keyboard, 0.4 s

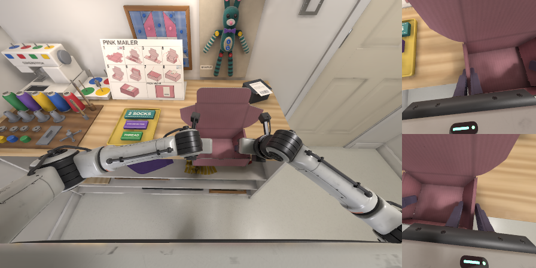R 170 511 321, -10 86 50, 99 12 -2, 37. L -29 520 330, 1 87 50, 100 0 -2, 9. Base. Head 0 52. Camera 551, 0 79 61, 100 0 0

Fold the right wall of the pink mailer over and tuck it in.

R> f5 w2 l3 x1 L> x9
